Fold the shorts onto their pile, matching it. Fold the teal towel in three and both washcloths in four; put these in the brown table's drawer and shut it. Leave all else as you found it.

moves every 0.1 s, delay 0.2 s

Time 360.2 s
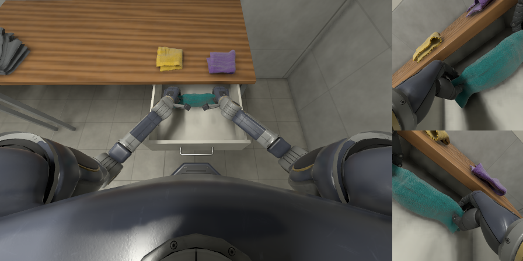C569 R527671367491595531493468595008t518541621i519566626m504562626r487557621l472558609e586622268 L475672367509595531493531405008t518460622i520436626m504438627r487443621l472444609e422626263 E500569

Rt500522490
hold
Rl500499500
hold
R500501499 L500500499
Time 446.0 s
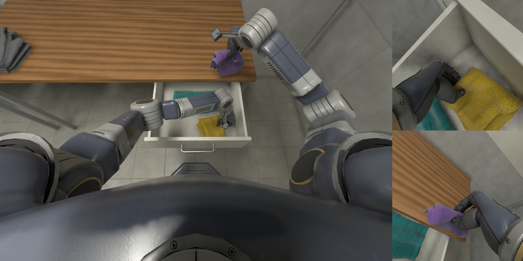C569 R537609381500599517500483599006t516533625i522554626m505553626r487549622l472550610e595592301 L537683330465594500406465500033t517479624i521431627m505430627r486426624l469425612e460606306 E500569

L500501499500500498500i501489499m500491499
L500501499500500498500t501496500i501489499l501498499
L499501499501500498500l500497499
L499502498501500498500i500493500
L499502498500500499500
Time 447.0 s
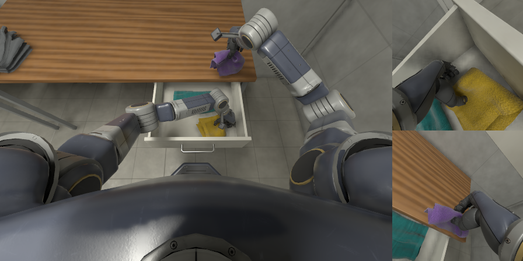C569 R537609381500599517500483599006t516533625i522554626m505553626r487549622l472550610e595592302 L537682330474596500404474500066t515491624i521411625m504410625r488414622l473413610e455609305 E500569

L499501499500500498500i500500501
L499500499500500498500i500501500
hold
L499500499500500498500i499501500
Li499502500
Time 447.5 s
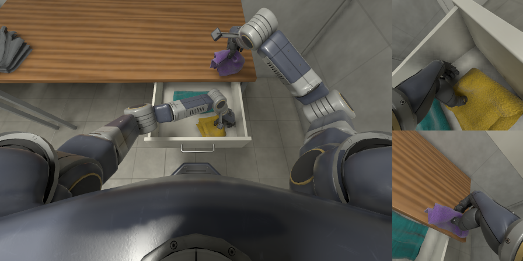C569 R537609381500599517500483598006t516533625i522554626m505553626r487549622l472550610e595592302 L537682330477597500403477500064t515491624i521412626m504414626r488414622l473413610e454610304 E500569

Li500502500
hold
hold
L499489499500500499500
L499477499500500498500
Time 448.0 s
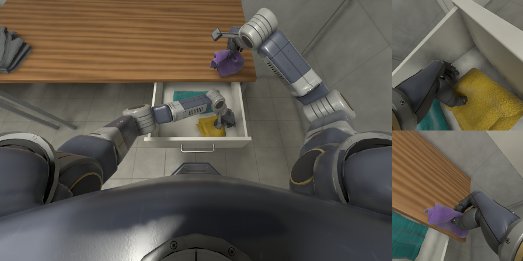C569 R537609381500599517500483599006t516533625i522554626m505553626r487549622l472550610e595592301 L537683330479598500402479500062t515492624i521414625m504414626r488414622l473412610e453610303 E500569

L498466500501500497500
L496459499501499497500
L491456500500498497500e482493507
L486457501499497497500e480492506
L479458502499496497500e477495502
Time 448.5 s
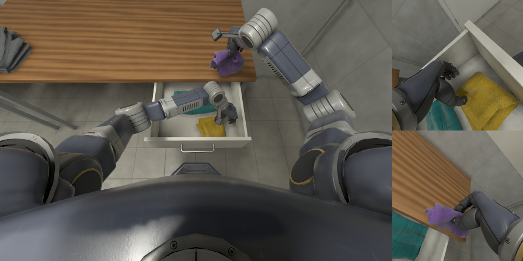C569 R537609381500599517500483599006t516533625i522554626m505553626r487549622l472550610e595592301 L536666330484599500401484499062t515492624i521414625m504414626r488414622l473412610e448609305 E500569

L475461502500496497500e475497499
L472467503500496497500
L471473504500495498500
L469477505500494498500
L467480506500493498500
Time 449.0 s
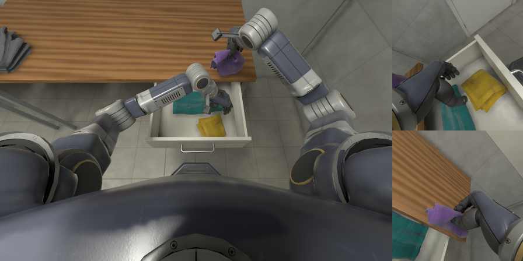C569 R537609381500599517500483599006t516533625i522554626m505553626r487549622l472550610e596592301 L524646332490600499401490491062t515492624i521414625m504414626r488414622l473412610e434607305 E500569

L465482508500493499500
L463483510500493499500
L460484511500493499500e475498487
L458485511501493499500e475498486
L457486512501493498500e477499485
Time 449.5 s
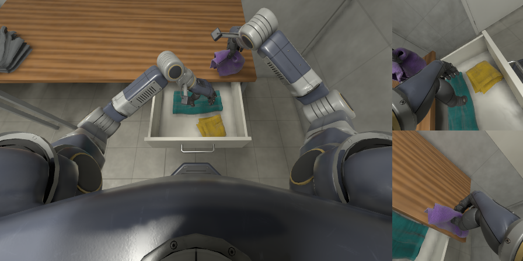C569 R537609381500599517500483599006t516533625i522554626m505553626r487549622l472550610e596592301 L505635337494600499403494478062t515492624i521414625m504414626r488414622l473412610e421609298 E500569

L456487513500492498500
L455489514500492499500
L456491515500493499500
L457492515501493498500
L457494515501493499500
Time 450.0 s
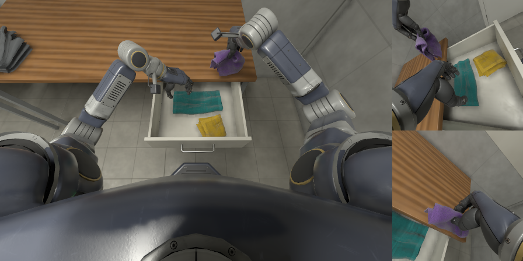C569 R537609381500599517500483599006t516533625i522554626m505553626r487549622l472550610e596592302 L480628345498600499407497464062t515492624i521414625m504414626r488414622l473412610e409608289 E500569

L458496515500493499500e488495490
L460498516500493499500e488494492
L461499516500493500500
L461499517500494500500
L462499518500494500500
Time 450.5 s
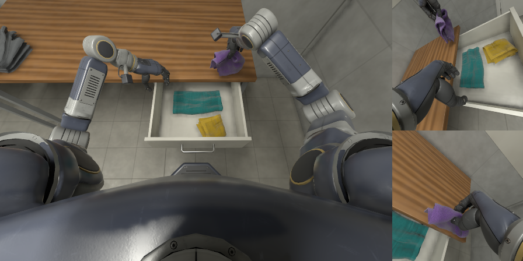C569 R537609381500598517500483598006t516533625i522554626m505553626r487549622l472550610e596592302 L457626354501600500413500452062t515492624i521414625m504414626r488414622l473412610e402607282 E500569

L462500518500494501500
L462500519501494501500
L462499520501494500500e492488505
L463499521500494500500e492485508
L463499522500494500500
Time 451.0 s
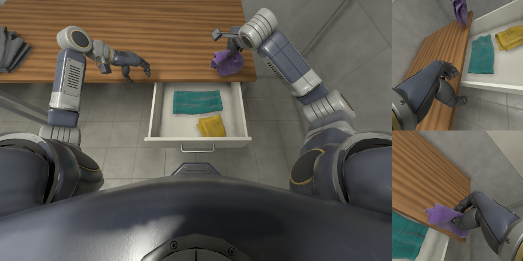C569 R537609381500599517500483598006t516533625i522554626m505553626r487549622l472550610e596592301 L436626365501600500419500442062t515492624i521414625m504414626r488414622l473412610e398604282 E500569

L463499522501494501500
L464499522501494501500
L468499520500495500500
L472499518500496500500
L479499514501497501500
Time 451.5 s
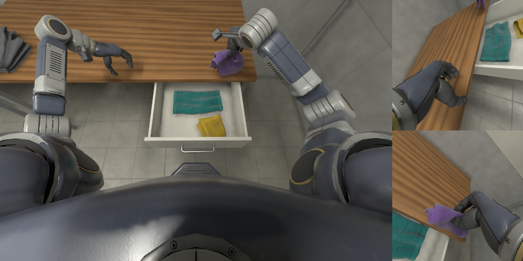C569 R537609381500598517500483598006t516533625i522554626m505553626r487549622l472550610e596592301 L415626377501600500426500433062t515492624i521414625m504414626r488414622l473412610e395596287 E500569

L485499510501497501500
L492499505
hold
hold
hold
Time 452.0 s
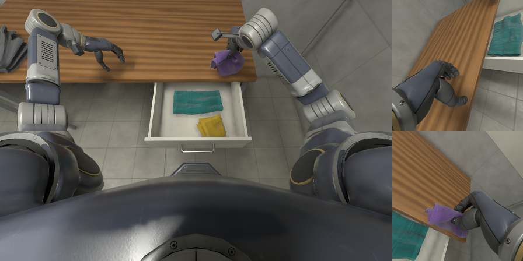C569 R537609381500599517500483599006t516533625i522554626m505553626r487549622l472550610e596592301 L406626383501600500429500429062t515492624i521414625m504414626r488414622l473412610e396590293 E500569

hold
hold
L501499498
L502499498
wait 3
R494498493500496500500
